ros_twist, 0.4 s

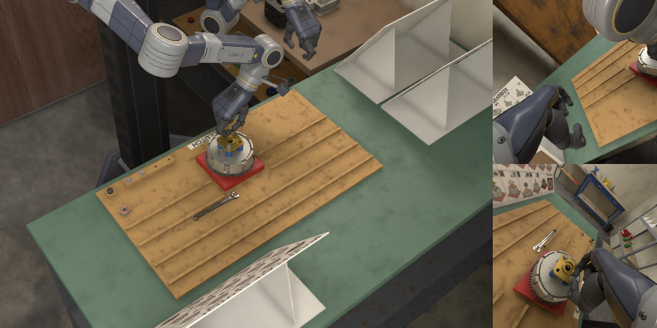R 421 -14 109, 0 -4 -100, 2 -100 4, 0, tips 17 35 105, 19 56 108, 7 45 63, -10 43 56, -22 42 51. L 362 259 202, 0 0 -100, -100 0 0, 24, tips 16 -20 106, 16 -74 108, 6 -44 74, -10 -40 66, -22 -39 59. Base. Camera 1306 -699 1303, -49 42 -76, 61 79 3

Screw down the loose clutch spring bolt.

right_twist: {linear: {x: 0.001, y: 0.000, z: -0.001}, angular: {x: 0.00, y: 0.00, z: -0.21}}
right_gripper: {position: 0.001}
right_thumb: {thumb_x: 0.001, thumb_y: -0.003, thumb_z: 0.005}
right_index: {index_x: -0.002, index_y: 0.006, index_z: 0.005}
right_middle: {middle_x: 0.000, middle_y: 0.000, middle_z: 0.000}
right_ring: {ring_x: 0.000, ring_y: 0.000, ring_z: 0.000}
right_little: {little_x: 0.000, little_y: 0.000, little_z: 0.000}
left_twist: {linear: {x: 0.000, y: 0.000, z: 0.000}, angular: {x: 0.00, y: 0.00, z: 0.00}}
left_gripper: {position: 0.024}
left_thumb: {thumb_x: 0.000, thumb_y: 0.000, thumb_z: 0.000}
left_index: {index_x: 0.000, index_y: 0.000, index_z: 0.000}
left_middle: {middle_x: 0.000, middle_y: 0.000, middle_z: 0.000}
left_ring: {ring_x: 0.000, ring_y: 0.000, ring_z: 0.000}
left_little: {little_x: 0.000, little_y: 0.000, little_z: 0.000}
cmd_vel: {linear: {x: 0.000, y: 0.000}, angular: {z: 0.000}}
